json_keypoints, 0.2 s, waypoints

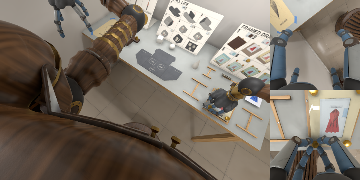R 509 -316 36, 0 0 -100, -85 -52 0, 25, tips 0 -22 179, 24 0 179, 0 23 180, -24 0 179. L 501 639 317, 0 0 -100, 0 -100 0, 195, tips 0 110 179, 110 0 179, 0 -110 179, -110 0 179. Base. Camera 92 28 740, 38 20 -90, 45 -89 0
{"right": {"points": [508.7, -315.6, 156.4, 528.2, -303.9, 36.5, 489.5, -327.4, 36.4], "thumb": [0.0, -22.0, 179.1], "index": [24.0, -0.2, 179.4], "middle": [-0.3, 22.9, 179.6], "ring": [-23.8, 0.4, 178.9]}, "left": {"points": [501.5, 639.4, 436.9, 501.2, 531.6, 316.9, 501.3, 747.0, 316.9], "thumb": [0.0, 109.7, 178.9], "index": [109.7, 0.0, 178.9], "middle": [0.0, -109.8, 178.8], "ring": [-109.8, 0.0, 178.8]}, "base": [0.0, 0.0, 0.000]}

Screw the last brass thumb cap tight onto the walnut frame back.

{"right": {"points": [509.0, -315.3, 156.4, 521.2, -309.9, 36.4, 496.7, -320.5, 36.4], "thumb": [0.0, -17.1, 179.1], "index": [18.0, -0.2, 179.3], "middle": [-0.4, 18.5, 178.5], "ring": [-18.9, 0.4, 178.9]}, "left": {"points": [501.4, 639.5, 436.9, 501.2, 531.7, 316.9, 501.3, 747.1, 316.8]}}
